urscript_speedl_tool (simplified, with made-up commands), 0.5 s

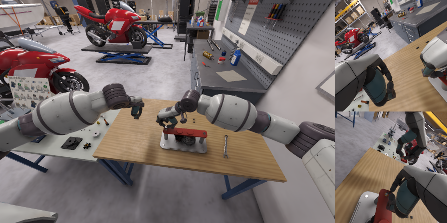R -8 549 429, 1 100 0, -93 1 37, 0, tips 24 43 133, 27 72 136, 9 55 84. L -172 487 472, 0 100 1, -7 1 -100, 0, tips 24 -43 133, 27 -70 136, 9 -55 79. Base. Camera 670, 0 70 72, 100 0 0

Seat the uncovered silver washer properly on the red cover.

right: speedl(in_tool([0.022, -0.004, -0.006, 0.00, 0.00, 0.00]), a=5)
right: rq_move(254)
right: set_thumb([0.000, 0.000, 0.000])
right: set_index([0.000, 0.000, 0.000])
right: set_middle([0.000, 0.000, 0.000])
left: speedl(in_tool([0.000, 0.000, 0.000, 0.00, 0.00, 0.00]), a=5)
left: rq_move(255)
left: set_thumb([0.000, -0.002, 0.000])
left: set_index([0.000, 0.000, 0.000])
left: set_middle([0.000, 0.000, 0.000])
set_base([0.000, 0.000, 0.000])
